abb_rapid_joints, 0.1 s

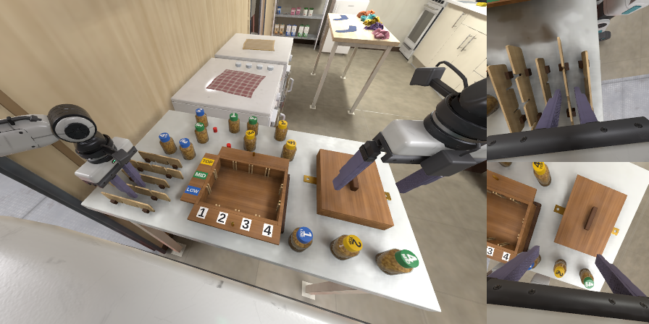R joints 121 51 -109 122 104 -82 55, 398 -199 188, 11 2 -99, 21 -98 0, 128. L joints 107 93 -121 122 82 -79 -59, 315 419 30, -1 0 -100, -100 0 1, 30. Torso joints 377. Base. Head 15 51. Camera 144 20 500, 61 16 -78, 26 -97 0
T_ROB_R: MoveAbsJ [120.9,51.3,-109.0,121.6,104.0,-81.7,55.0], vmax, fine, tool0;
T_ROB_R: g_MoveTo 128.0;
T_ROB_L: MoveAbsJ [107.0,92.7,-121.5,122.4,81.7,-78.7,-59.4], vmax, fine, tool0;
T_ROB_L: g_MoveTo 29.9;
Set_torso [377.4];
Set_base [0.0,0.0,0.0];
Set_head [14.9,51.1];

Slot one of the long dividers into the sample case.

T_ROB_L: MoveAbsJ [106.6,92.6,-121.7,122.3,81.2,-77.8,-59.3], vmax, fine, tool0;
Set_base [-0.2,0.0,0.0];
Set_head [14.8,51.1];
